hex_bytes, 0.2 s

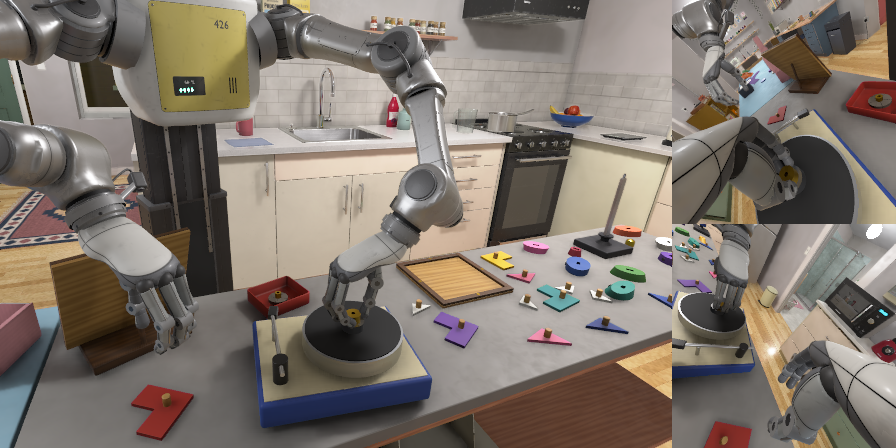R -218 322 431, 0 100 0, 88 0 -48, 49, tips 13 18 134, 25 83 135, 7 83 135, -11 84 131. L 42 383 565, 0 100 -1, 95 0 32, 19, tips 16 -32 134, 25 -66 135, 7 -68 135, -11 -63 132. Camera 504, 1 37 93, 100 -3 0

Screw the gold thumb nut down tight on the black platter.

7F97FE80380080080186C8008008008008008008008008008008008008068028047E980AA41F61800800800800800800800800800800800800
